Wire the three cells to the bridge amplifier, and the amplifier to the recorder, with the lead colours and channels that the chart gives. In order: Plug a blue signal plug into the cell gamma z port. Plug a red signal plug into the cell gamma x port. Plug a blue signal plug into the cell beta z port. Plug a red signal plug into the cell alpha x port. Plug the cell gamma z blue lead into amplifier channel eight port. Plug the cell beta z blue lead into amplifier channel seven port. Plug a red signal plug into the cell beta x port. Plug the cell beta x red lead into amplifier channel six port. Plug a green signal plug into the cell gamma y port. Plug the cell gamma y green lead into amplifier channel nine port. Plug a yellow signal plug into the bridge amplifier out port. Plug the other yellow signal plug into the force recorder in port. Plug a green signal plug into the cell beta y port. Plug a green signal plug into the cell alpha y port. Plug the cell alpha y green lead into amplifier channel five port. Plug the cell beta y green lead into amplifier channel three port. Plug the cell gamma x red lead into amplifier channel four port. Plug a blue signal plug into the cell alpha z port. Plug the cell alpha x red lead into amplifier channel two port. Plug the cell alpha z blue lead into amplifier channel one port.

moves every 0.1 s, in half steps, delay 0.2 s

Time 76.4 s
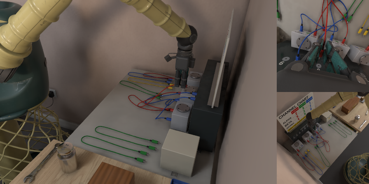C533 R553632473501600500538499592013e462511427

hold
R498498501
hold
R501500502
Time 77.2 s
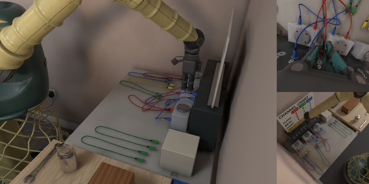C533 R559635472502600500539499592013e466515428

R511500501
R510500499
R509498498
R510498497
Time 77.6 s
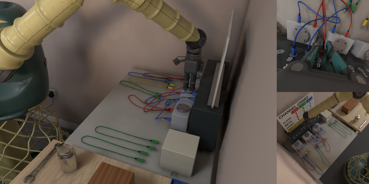C533 R562635472502600500539499592013e467517429

R510498497
R512498495
R513498497
R513498497
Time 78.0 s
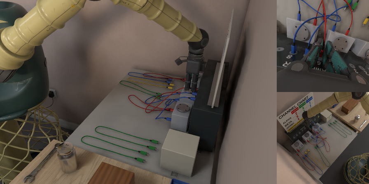C533 R564635471501600500539499592013e468518428

R515498495499498498500
R518498493
hold
hold
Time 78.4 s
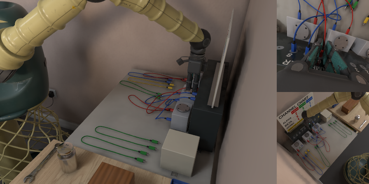C533 R565635471500600500539500592013e469519429

R504500499
R501498502
R497498503
hold
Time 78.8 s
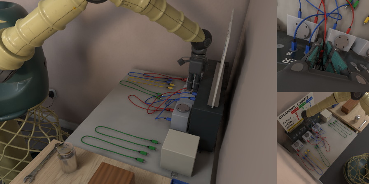C533 R565635470501600500538500592013e469519429

hold
R497498503500500500510
R497498503500500500507
hold
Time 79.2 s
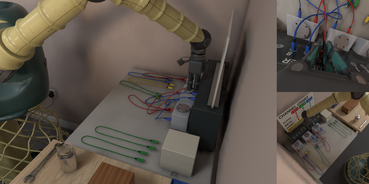C533 R565635470501600500538500592013e468519429

hold
R500494500
R499478498
R493458492
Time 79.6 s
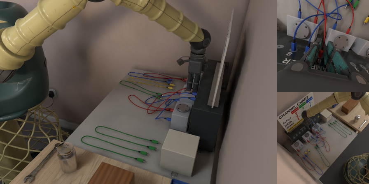C533 R565635471501600500538500593020e468518429

R479442476e470466471
R464444455e460458453
R447474435e455462441
R439504423e457472434
